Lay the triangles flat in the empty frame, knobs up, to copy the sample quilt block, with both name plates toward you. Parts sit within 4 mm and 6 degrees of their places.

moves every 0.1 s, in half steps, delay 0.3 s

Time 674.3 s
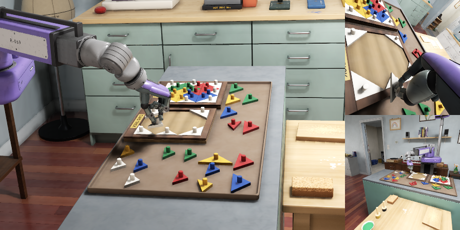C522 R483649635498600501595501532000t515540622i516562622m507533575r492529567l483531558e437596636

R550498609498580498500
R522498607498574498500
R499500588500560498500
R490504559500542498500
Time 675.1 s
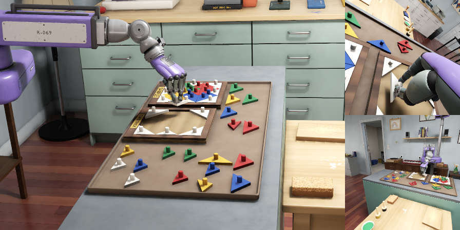C522 R494651674500600500579500439000t515540622i516562622m507533573r492529566l483531558e445598688

hold
hold
R500506498500502500500
R500514498500504500500
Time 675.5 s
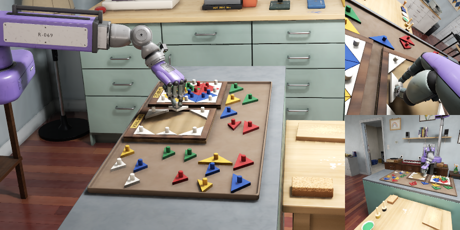C522 R494655675500600500578500438000t515540622i516562622m507533573r492529566l483531558e445601689

R498514498
R498508500
R502504502
R504504504
hold
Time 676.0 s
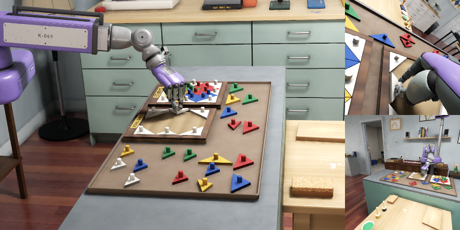C522 R494657674500600500577500436000t515540622i516562622m507533573r492529566l483531558e446604689

R500502500
hold
R498500500
hold
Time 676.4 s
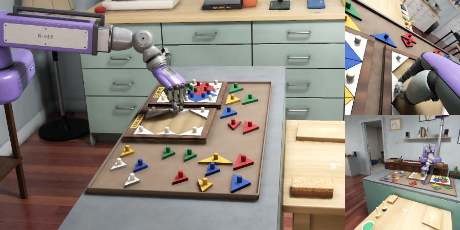C522 R495658675500600500577500436000t515540622i516562622m507533573r492529566l483531558e446604690

hold
Rt501507497i500496499
R498498498t500502499i500499500r500500499
R498498498500500498500t500499500i500501500r500499500
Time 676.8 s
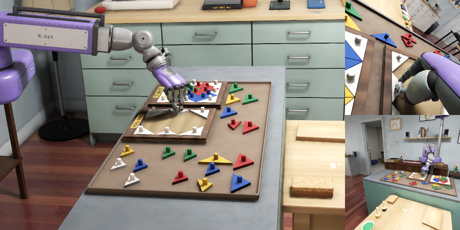C522 R495658675500600500577500436000t515540622i516562622m507533573r492529566l483531558e446604690

Rr499500500
Rt500499500r500500499
R500498500t500499500i500501500r500500499
R500496500t500497500i499503500
R500490498t500492500i499506501m500501503r500500503l500500502
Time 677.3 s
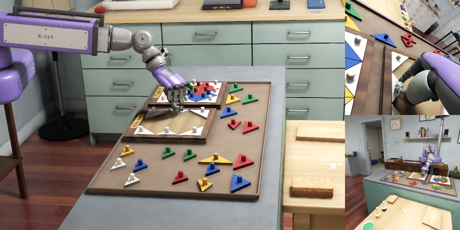C522 R495658675500600500577500436000t515538622i516564622m507533573r492528567l483531558e446604690

R500476498t500492500i499505501m500502505r500501506l500499505
R502464496502498500500i500502500m500502509l500501508
R513466487500486500500i500499500m500501506l500501505
R530478479500472500500i500497500m500501504r500501503l500501503
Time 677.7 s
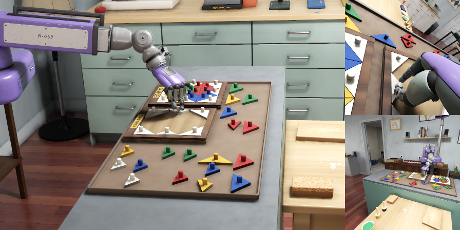C522 R495657675500600500577500436002t515534622i515567623m507534575r492528568l483530559e446603690

R554488465500454500500m500501503r500501503l500501502
R571496453500438500500m500501503l500501502
R586498442500426498500m500501505r499501503l500501502
R593498437502420498500r499501503l500501505
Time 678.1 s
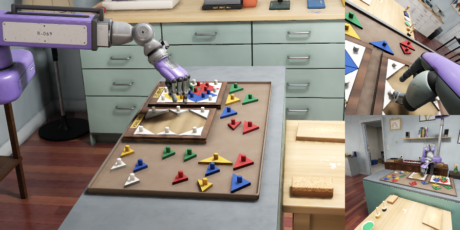C522 R500651672500600500585500448007t515530622i515567623m507535582r492530574l482531565e450598683

R597498433502418498500
R597498435500418498500l500501502
R595498437500418496500l500500501
R592500439502420498500
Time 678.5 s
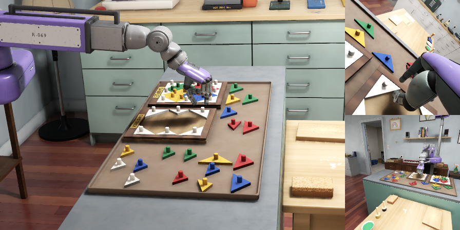C522 R518651661499600500600501500007t515530622i515566623m507536587r491531578l482532569e470599659

R584508444502428498500
R571516453500440498500
R547522468500456498500
R528524481500472500500
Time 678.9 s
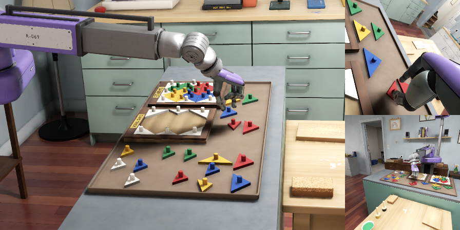C522 R539651648500600500583500556007t515530622i515566623m507536587r491531579l482532570e497600635

R511514491500488500500
hold
hold
hold
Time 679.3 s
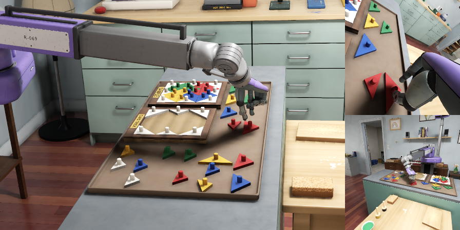C522 R548656642500600500564500577007t515530622i515566623m507536587r491531579l482532570e510604627

R498512502t500502500i500498500
R498524504t500505500i501495499
R498522504t500505500
R498512502t500505500
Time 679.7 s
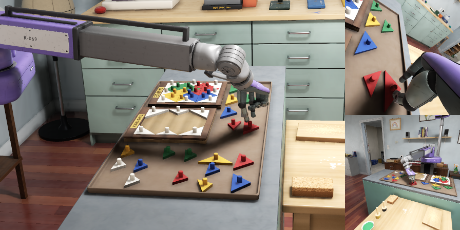C522 R548657642500600500564500577007t515530622i515566623m507536587r491531579l482532570e510605627

R498504500t500504500i499502501
Rt500504500i499504501
Rt500505500i499503501
Rt500505500i500498500
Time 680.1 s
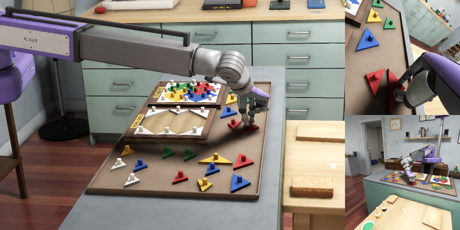C522 R548661642500600500564500577000t515535622i516561622m507536587r491531579l482532570e510608627

R498498500t500505500i501496500
R498500500t500505499i501495499
Rt500505498i500497500m500499499r500500498
Rt501509496i501493499m500498496r501499496l501500497
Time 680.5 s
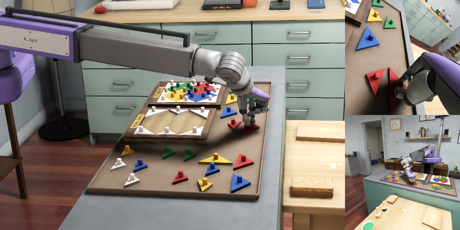C522 R548661642500600500564500577000t515539623i516563622m507537587r491531579l482532570e510608627

Rl501499496
Ri501492498m500498496r500499496l502499496
R498496500t501509497m500498496r500499496l501499496
R498486500m500498496r500499496l501499496
R496472500m500498496r500499496l501499496
